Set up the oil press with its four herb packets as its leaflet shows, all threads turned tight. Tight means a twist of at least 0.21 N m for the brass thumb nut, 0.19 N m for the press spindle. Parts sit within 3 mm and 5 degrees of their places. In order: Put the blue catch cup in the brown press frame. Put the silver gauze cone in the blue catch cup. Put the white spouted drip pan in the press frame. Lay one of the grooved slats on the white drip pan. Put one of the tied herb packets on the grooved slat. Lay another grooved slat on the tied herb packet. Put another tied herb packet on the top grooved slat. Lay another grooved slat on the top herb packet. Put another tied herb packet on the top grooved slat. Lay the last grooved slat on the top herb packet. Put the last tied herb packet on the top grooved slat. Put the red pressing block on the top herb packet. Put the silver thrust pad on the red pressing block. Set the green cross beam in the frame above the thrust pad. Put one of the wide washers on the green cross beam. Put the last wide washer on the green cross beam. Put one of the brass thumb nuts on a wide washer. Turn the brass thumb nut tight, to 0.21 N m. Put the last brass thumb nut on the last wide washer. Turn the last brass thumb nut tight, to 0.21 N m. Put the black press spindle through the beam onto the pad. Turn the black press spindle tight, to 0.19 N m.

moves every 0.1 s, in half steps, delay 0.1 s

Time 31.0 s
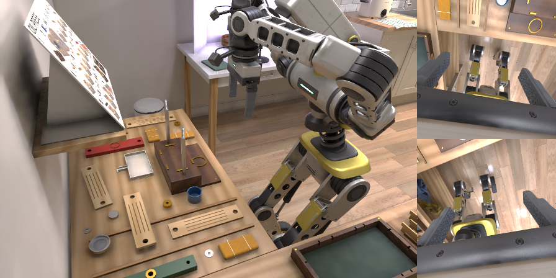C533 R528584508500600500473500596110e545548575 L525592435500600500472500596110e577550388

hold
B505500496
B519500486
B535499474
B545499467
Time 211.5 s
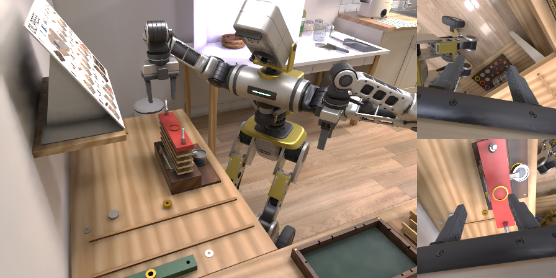C533 R464609478500600500593500536066e454577546 L593628444500600500445500417067e658602439

L498500500 B500500467
R498500502 B500500458
B500500450
B500500442
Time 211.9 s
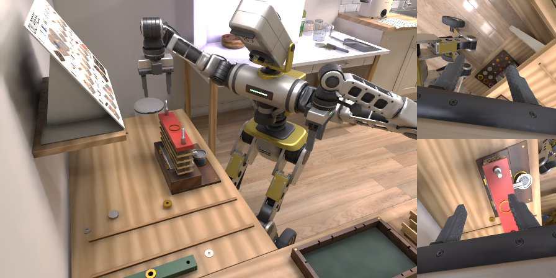C533 R458609491500600500597500524066e456577560 L581628442500600500435500424067e646602429

B500500436
B500500430
R500500502500502500500 L498500500 B500500425
B500500422
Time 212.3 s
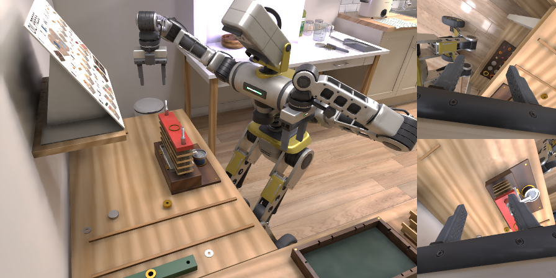C533 R452609515500600500600500503066e464577583 L562628441500600500421500439067e623602415

B500500420
B500500419
B500500419
B500500421
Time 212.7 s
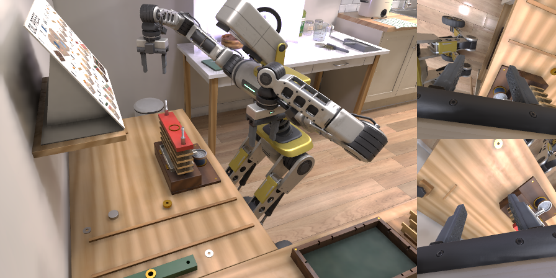C533 R451609544500600500598500479066e479577607 L540628446500600500408500460067e593601406

B500500424
B500500427
B500500432
B500500438
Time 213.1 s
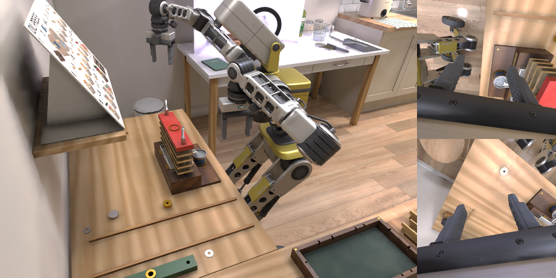C533 R456609570500600500591500458066e497577625 L521628454500600500402500481067e564601404

R500500498 B500500446
B500500453
L502500498 B500500462
B500500471
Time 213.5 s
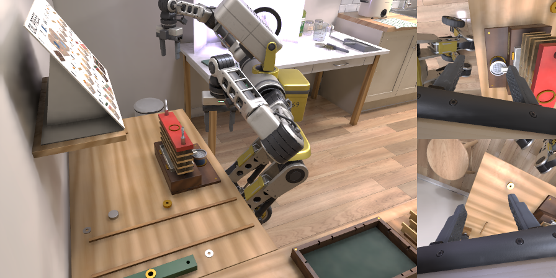C533 R463609586500600500583500445066e511577634 L510628462500600500400500496067e545602406

B500500480
R498500498 B500500489
R498500498500498500500
hold
